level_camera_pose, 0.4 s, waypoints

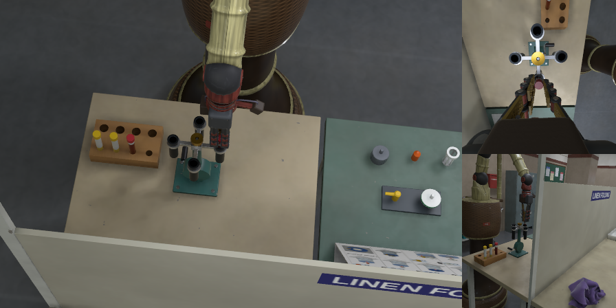R 38 1645 832, 1 100 0, 9 0 100, 19. Camera 1908, 4 90 43, 100 -4 0
R510911458501600500509500600019

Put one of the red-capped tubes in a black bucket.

R510911458501600500509500600032
